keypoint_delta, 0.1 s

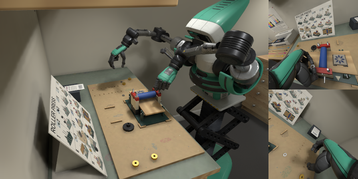R -100 432 1117, 1 100 0, -94 1 -35, 44, tips 15 17 125, 23 76 125, 6 76 125, -10 40 66, -21 39 60. L 134 469 869, -19 97 15, 63 1 78, 5, tips 18 -32 107, 18 -60 108, 7 -45 63, -10 -43 56, -22 -42 50. Base. Camera 1415, 0 47 88, 100 -1 0

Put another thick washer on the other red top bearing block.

R500500500504499502496499498t500500500i500500500r500500500l500500500 L501500501497501495503501503t500496498i502507497m500500500r500500500l500500500 B500500500
